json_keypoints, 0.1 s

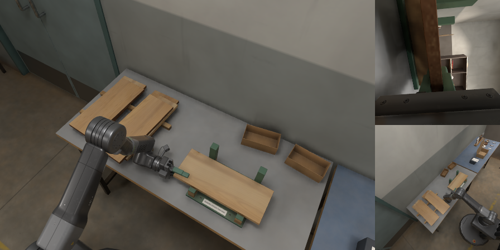R 604 -172 65, 9 -100 0, 0 0 100, 16. Base. Camera 159 -446 1148, 51 31 -80, 52 -86 0
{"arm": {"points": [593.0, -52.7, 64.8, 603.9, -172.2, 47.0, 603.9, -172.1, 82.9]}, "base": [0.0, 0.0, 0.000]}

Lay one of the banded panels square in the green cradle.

{"arm": {"points": [593.1, -55.8, 63.6, 603.9, -175.5, 55.2, 603.9, -175.2, 75.2]}, "base": [0.0, -0.1, 0.000]}
